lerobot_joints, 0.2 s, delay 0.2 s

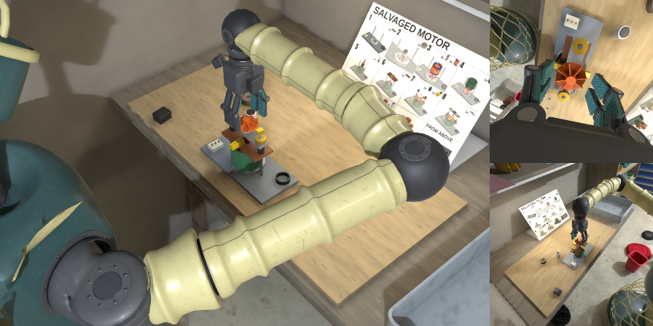R joints 105 39 89 113 -77 -93 2, 650 -74 188, 1 0 -100, 95 -31 1, 67. Torso joints 591. Base. Camera -227 -681 1068, 58 41 -70, 55 -83 -3
{"j1.pos": 104.9, "j2.pos": 39.4, "j3.pos": 88.6, "j4.pos": 113.1, "j5.pos": -76.6, "j6.pos": -93.0, "j7.pos": 2.0, "grip.pos": 60, "t1.pos": 590.8, "forward.pos": 0.0, "left.pos": 0.0, "turn_left.pos": 0.0}

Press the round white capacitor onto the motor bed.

{"j1.pos": 104.6, "j2.pos": 33.1, "j3.pos": 89.1, "j4.pos": 103.5, "j5.pos": -76.8, "j6.pos": -94.2, "j7.pos": -1.2, "grip.pos": 60, "t1.pos": 591.7, "forward.pos": 0.0, "left.pos": 0.0, "turn_left.pos": 0.0}
